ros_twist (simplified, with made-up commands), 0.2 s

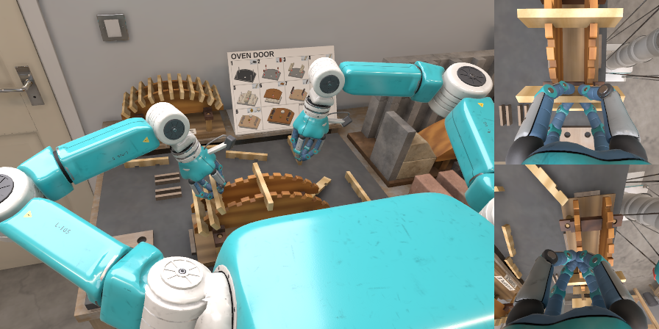R 421 -59 1036, 0 11 -99, -64 76 8, 6, tips 0 -10 122, 5 0 124, 0 10 122, -6 0 123. L 373 175 1009, 0 -41 -91, -71 -64 29, 13, tips 0 12 122, 13 0 123, 0 -14 122, -14 0 123. Base. Camera -180 244 1551, 74 -19 -64, -23 -97 3

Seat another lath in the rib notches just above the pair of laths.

right_twist: {linear: {x: 0.000, y: 0.000, z: 0.000}, angular: {x: 0.00, y: 0.00, z: 0.00}}
right_gripper: {position: 0.000}
right_thumb: {thumb_x: 0.000, thumb_y: 0.000, thumb_z: 0.000}
right_index: {index_x: 0.000, index_y: 0.000, index_z: 0.000}
right_middle: {middle_x: 0.000, middle_y: 0.000, middle_z: 0.000}
right_ring: {ring_x: 0.000, ring_y: 0.000, ring_z: 0.000}
left_twist: {linear: {x: 0.000, y: -0.003, z: -0.004}, angular: {x: 0.00, y: 0.00, z: 0.00}}
left_gripper: {position: 0.000}
left_thumb: {thumb_x: -0.005, thumb_y: 0.005, thumb_z: 0.009}
left_index: {index_x: -0.002, index_y: -0.005, index_z: -0.007}
left_middle: {middle_x: -0.005, middle_y: 0.000, middle_z: -0.005}
left_ring: {ring_x: 0.000, ring_y: 0.000, ring_z: 0.000}
cmd_vel: {linear: {x: 0.000, y: 0.000}, angular: {z: 0.00}}
